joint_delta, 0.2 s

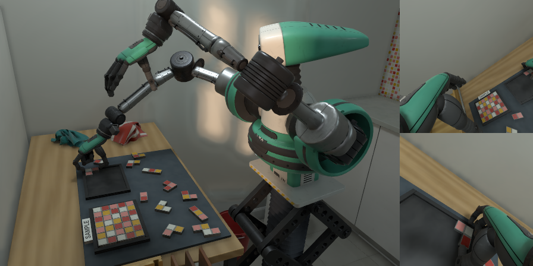R joints -56 125 34 84 97 -24 30, 605 -365 30, 0 9 -100, 100 -1 0, 32, tips 16 15 109, 16 80 109, 6 44 64, -10 42 58, -22 41 52. L joints 131 5 -83 73 -94 96 -113, 489 -87 407, 0 0 -100, -100 0 0, 96, tips 15 12 123, 21 -106 124, 4 -106 125, -13 -107 122, -28 -104 102. Torso joints 257. Base. Camera 652 770 648, -36 -85 -39, -92 38 2

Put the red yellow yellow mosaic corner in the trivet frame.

R561515466525471472537505t499497503i499503504m500499506r500499503l501499504 L501500501500500501500500 B500500500
